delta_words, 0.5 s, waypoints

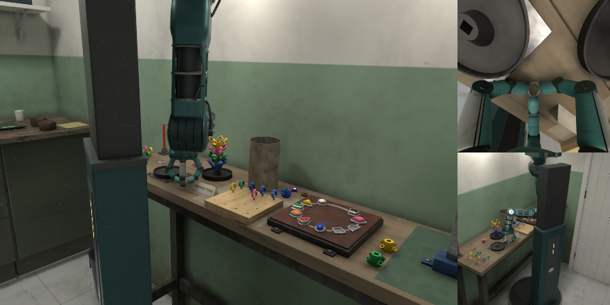R -139 404 1043, 0 100 0, 89 0 -46, 19, tips 0 -19 137, 17 10 137, -13 7 136. Base. Camera 1254, 1 27 96, 100 -3 0

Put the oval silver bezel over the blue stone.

R right 1 up 31 near 3 tipaway 2 ccw 15 tipright 1 close 15t500504498i495497498m501499499 B500500500
